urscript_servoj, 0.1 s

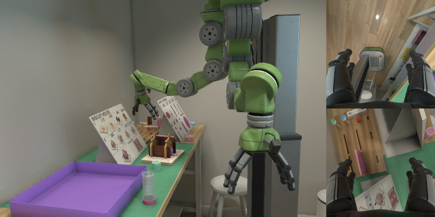R joints 32 -3 53 56 114 120 -45, 426 -542 192, -12 -43 -89, -85 51 -13, 126, tips 18 -74 147, 18 74 147, -18 74 147, -18 -74 147. L joints 80 -45 76 77 126 140 -134, 133 493 190, 0 0 -100, 100 1 0, 126, tips 18 74 147, 18 -74 147, -18 -74 147, -18 74 147. Torso joints 834. Base. Camera 392 1134 496, -4 -99 -16, -100 5 -3
servoj([0.5610, -0.0602, 0.9185, 0.9859, 1.9835, 2.0900, -0.7911]) # right
rq_move(0) # right
set_thumb([0.018, -0.074, 0.147]) # right
set_index([0.018, 0.074, 0.147]) # right
set_middle([-0.018, 0.074, 0.147]) # right
set_ring([-0.018, -0.074, 0.147]) # right
servoj([1.4003, -0.7835, 1.3352, 1.3477, 2.2003, 2.4465, -2.3360]) # left
rq_move(0) # left
set_thumb([0.018, 0.074, 0.147]) # left
set_index([0.018, -0.074, 0.147]) # left
set_middle([-0.018, -0.074, 0.147]) # left
set_ring([-0.018, 0.074, 0.147]) # left
set_torso([0.834])
set_base([0.000, 0.000, 0.0000])

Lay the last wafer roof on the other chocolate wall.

servoj([0.6221, 0.0402, 0.8269, 0.9641, 2.0809, 2.0343, -0.6382]) # right
set_index([0.018, 0.073, 0.147]) # right
set_middle([-0.018, 0.073, 0.147]) # right
servoj([1.4002, -0.7832, 1.3343, 1.3481, 2.2010, 2.4460, -2.3353]) # left
set_base([0.000, 0.000, 0.0002])
